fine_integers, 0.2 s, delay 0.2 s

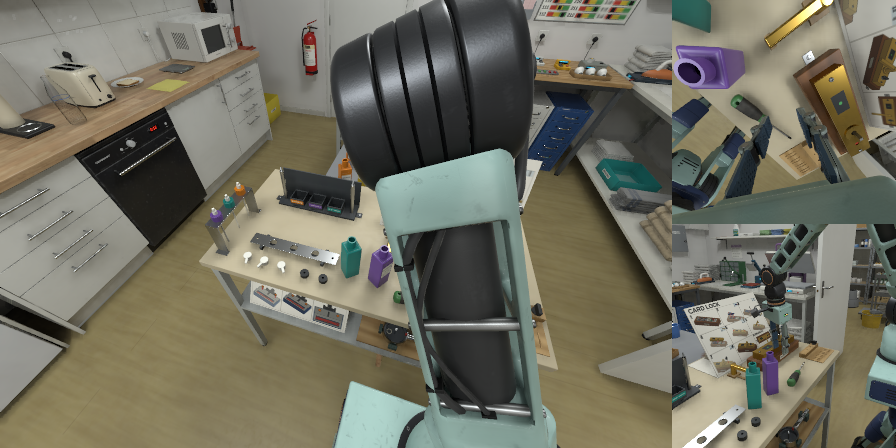R 447 44 130, 4 -19 -98, 94 -31 10, 46. Base. Camera -4 159 681, 65 20 -73, 30 -95 0
44656,4434,13037,24009,17227,-1140,4600,0,0,0

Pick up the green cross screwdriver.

37713,5146,8858,18584,21644,-1017,4600,-1,-2,-1
